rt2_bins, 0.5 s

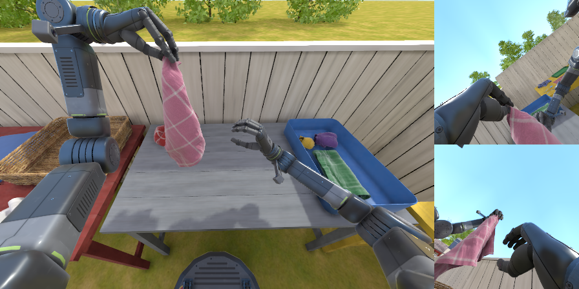R 481 -64 1041, 27 96 -2, 2 1 100, 34, tips 15 22 124, 21 71 126, 4 71 125, -13 72 122, -28 74 109. L 483 110 1283, -4 -71 -71, 4 70 -71, 0, tips 13 -45 124, 22 -49 125, 6 -52 128, -12 -47 122, -27 -49 110. Base. Head 0 43. Camera 97 0 1382, 70 0 -71, 0 -100 0

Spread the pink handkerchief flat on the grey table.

0 124 132 127 146 120 141 164 128 128 128 128 128 128 128 128 128 128 128 128 128 128 128 119 126 134 129 128 82 255 128 128 128 128 128 128 128 128 128 128 128 128 128 128 128 128 128 128 128 128
